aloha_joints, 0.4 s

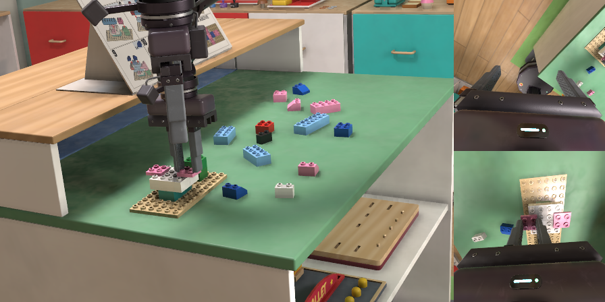R joints 86 2 -110 49 -71 15 65, 570 -29 67, -4 6 -100, 96 -26 -5, 25. L joints 126 46 -127 97 -77 23 151, 492 282 246, 0 0 -100, 26 -97 0, 110. Torso joints 713. Base. Camera 241 1167 519, 20 -92 -33, -98 -18 -8
[2.195, 0.809, -2.223, 1.701, -1.345, 0.393, 2.628, 1.00, 1.503, 0.034, -1.923, 0.847, -1.236, 0.255, 1.128, 0.22, 0.713, 0.000, 0.000, 0.000]

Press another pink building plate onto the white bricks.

[2.193, 0.806, -2.223, 1.696, -1.344, 0.395, 2.627, 1.00, 1.499, 0.005, -1.946, 0.853, -1.238, 0.193, 1.162, 0.00, 0.713, 0.000, 0.000, 0.000]
